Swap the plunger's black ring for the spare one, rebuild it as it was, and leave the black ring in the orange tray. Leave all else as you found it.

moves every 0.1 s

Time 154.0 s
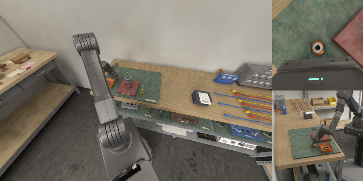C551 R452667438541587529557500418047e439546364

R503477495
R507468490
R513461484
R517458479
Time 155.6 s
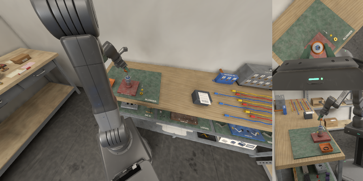C551 R480614405541587528557500418047e462507317

R504499494
hold
hold
hold
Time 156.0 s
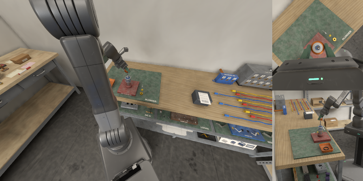C551 R481614404541587528557500418047e463507316

R499505499
R500512499
R500521499
R500527499
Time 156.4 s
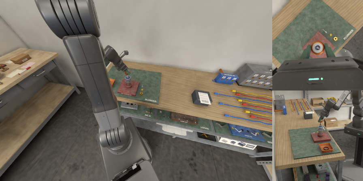C551 R481621404541587528557500418047e462508319

R500523499
R500515498
R500509498
R500506498
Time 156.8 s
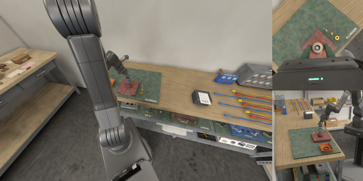C551 R481628404541587528557500418047e461511325

R500503499
hold
hold
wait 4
R499502499
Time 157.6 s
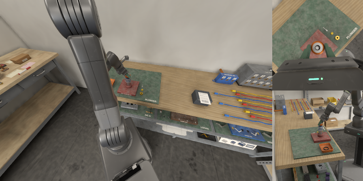C551 R481629404541587528557500418047e461511326

R499505499
R500506499
R500506499
R500505498
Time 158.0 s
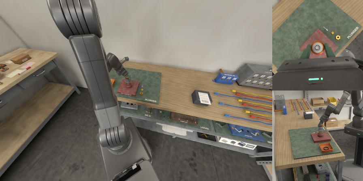C551 R481632404541587528557500418047e460512328

R500503498
R500501499
hold
hold
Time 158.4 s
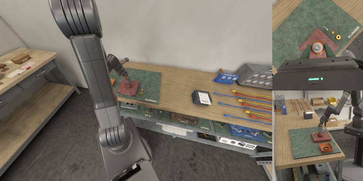C551 R480633404541587528557500418047e460512329

hold
hold
hold
R500499499500500500515
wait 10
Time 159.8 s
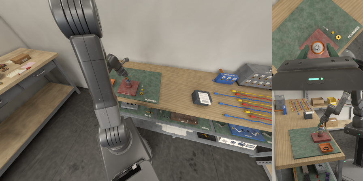C551 R481633404541587528557500418062e460512329

R500489498
R500477498
R500463499
R501455499500500500479
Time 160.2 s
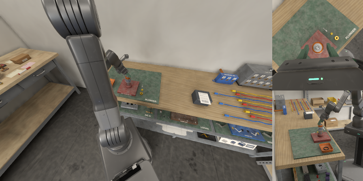C551 R481624404541587528557500418062e461509322

R504459496499500502500
R510471492497500504500
R520491486494500507500
R528508481492500511500
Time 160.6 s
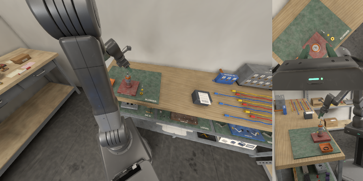C551 R484611402537589526557500418056e466506312

R532518478491500513500
R534521476490500514500
R534522476490500514500
R533522477490500514500
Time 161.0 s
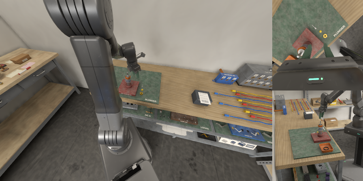C551 R498619392517598512557500418041e473506314

R529527479491500512500
R523534483493500510500
R513541490496500505500
R504547496
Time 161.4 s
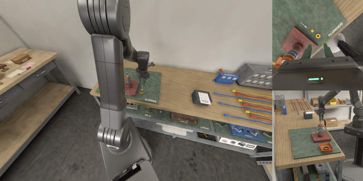C551 R510633384500600501557501418041e481511326

R499549498500500500500
R499547499
R500538499
R499527499
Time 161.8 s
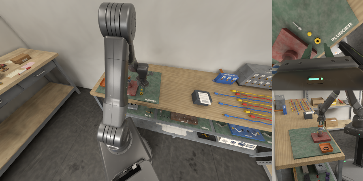C551 R510656383500600500557500418041e484519341

R499513498
hold
R500499499
hold
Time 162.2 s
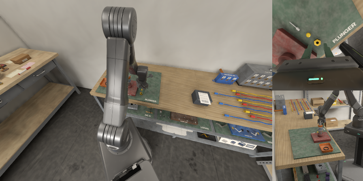C551 R510660383500600500557500418041e485521344

R500500500
R499505499
R499512499500501500500
R499517499
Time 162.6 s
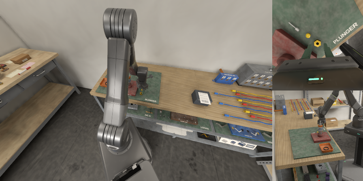C551 R510662383500600500556500417041e485523346

R500518500
R500515499
R499509499
R499504498
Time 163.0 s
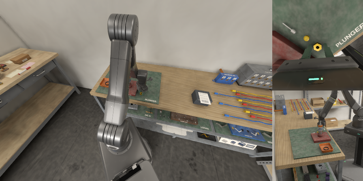C551 R510669383500600500556500417041e486527351

hold
hold
R500499499500500500481
hold
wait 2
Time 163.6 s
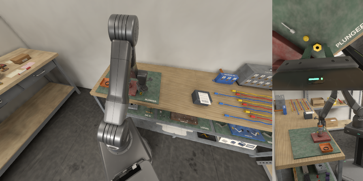C551 R510669383500600500556500417038e487527351

hold
R499499499
hold
R499499499500500500496
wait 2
R500499499
R500497499
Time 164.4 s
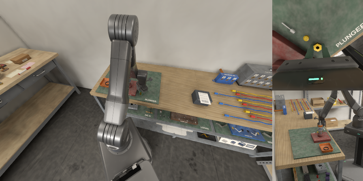C551 R510669383500600500556500417026e487527351

R499488500
R496476501500501500500
R490463505500503500500
R484455509500505500500
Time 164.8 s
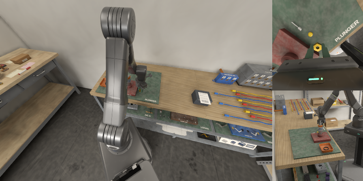C551 R507657385500600500554500416026e484521344

R481453511500507500500
R479453511500507500500
R479453512500507500500
R479453512500507500500
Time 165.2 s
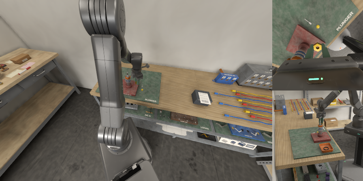C551 R498636391500600500544500410026e477513331

R479454512500507500500
R478455513500507500500
R473460516500506500500
R469469518500504501500
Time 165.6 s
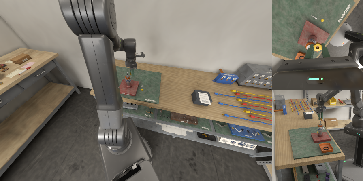C551 R488618398500600500535500406026e472509322

R471483517500503501500
R476494514
R486499508500500500500
hold
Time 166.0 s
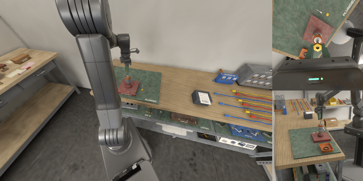C551 R479615403500600500534500406026e469509324

hold
hold
R500504499
R501508499
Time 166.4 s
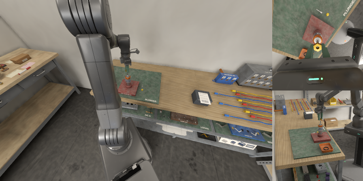C551 R479617403500600500534500406026e469510324

R501508499
R500507499
R499505499
R499504499
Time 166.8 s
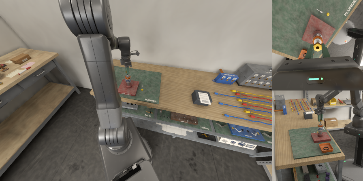C551 R480619403500600500534500406026e469510326

hold
hold
hold
R500505499
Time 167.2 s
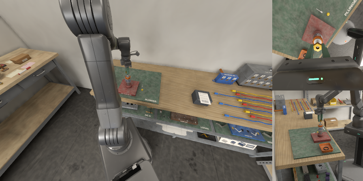C551 R480620403500600500534500406026e469511326

R500512499
R500513499
R500511498
R500508498
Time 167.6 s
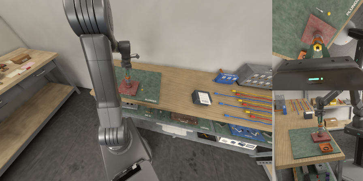C551 R480625403500600500534500406026e468512329

R500505499
R500502499
hold
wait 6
R500500499500523500500
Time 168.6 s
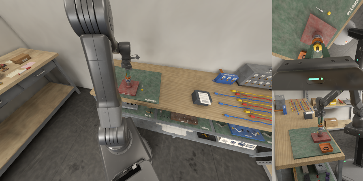C551 R480627403500600500534500406026e469512330

R500500499500546500500
R500500499500554500500
R500500499500555500500
R500500500500555500500
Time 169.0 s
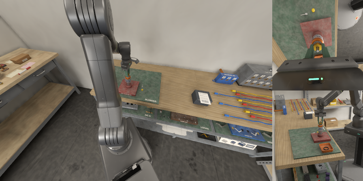C551 R480627403500600500459500409026e469512330

R500500500500555500500
R500500500500555500500
R500500500500555500500
R500500500500554500500
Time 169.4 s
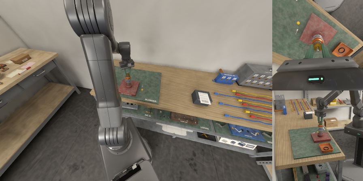C551 R480627403500600500405500469026e469512330

R500500500500554500500
R500500500500555500500
R500499500500555500500
R501499500500555500500
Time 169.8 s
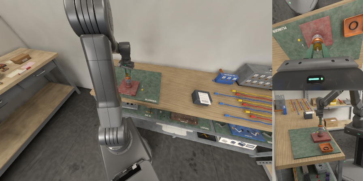C551 R479627403500600500413500549026e468512330

R501499500500555500500
R501499500500555500500
R501499500500555500500
R501499500500555500500
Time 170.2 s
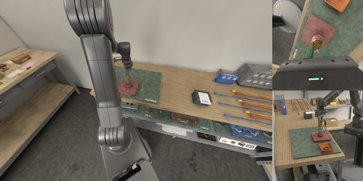C551 R479627403500600500478500598026e469512330

R501499499500555500500
R501499499500555500500
R501499499500554500500
R501499499500554500500
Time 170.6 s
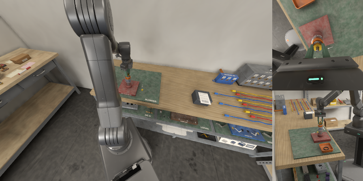C551 R479627403500600500557500582026e469512330

R500499499500551500511
R500499499500532500500
R500499499500511500500
hold
